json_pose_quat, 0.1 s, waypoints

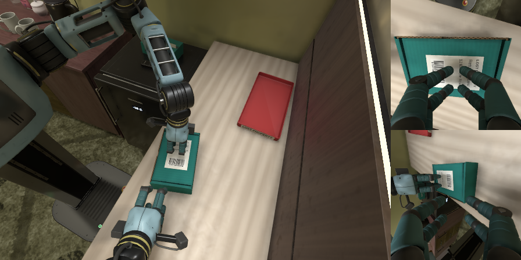R 536 53 1037, -23 68 -69, 22 -66 -72, 33, tips 19 -24 131, 19 24 131, -19 24 131, -19 -24 131. L 494 241 962, 3 -11 -99, -32 94 -11, 9, tips 19 13 131, 19 -11 130, -19 -12 130, -19 11 130. Base. Camera 652 -10 1534, -20 50 -84, 90 44 4
{"right": {"position": [0.536, 0.053, 1.037], "rotation": [0.386, -0.908, -0.149, 0.065], "gripper": 0.033, "thumb": [0.019, -0.024, 0.131], "index": [0.019, 0.024, 0.131], "middle": [-0.019, 0.024, 0.131], "ring": [-0.019, -0.024, 0.131]}, "left": {"position": [0.494, 0.241, 0.962], "rotation": [0.008, -0.161, 0.985, -0.056], "gripper": 0.009, "thumb": [0.019, 0.013, 0.131], "index": [0.019, -0.011, 0.130], "middle": [-0.019, -0.012, 0.130], "ring": [-0.019, 0.011, 0.130]}, "base": [0.000, 0.000, 0.000]}

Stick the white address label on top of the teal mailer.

{"right": {"position": [0.537, 0.054, 1.036], "rotation": [0.393, -0.905, -0.148, 0.063], "gripper": 0.032, "index": [0.019, 0.025, 0.131]}, "left": {"position": [0.505, 0.211, 0.960], "rotation": [0.001, -0.161, 0.987, -0.007], "gripper": 0.019, "thumb": [0.019, 0.018, 0.130], "index": [0.019, -0.018, 0.131], "middle": [-0.019, -0.018, 0.131], "ring": [-0.019, 0.017, 0.130]}}
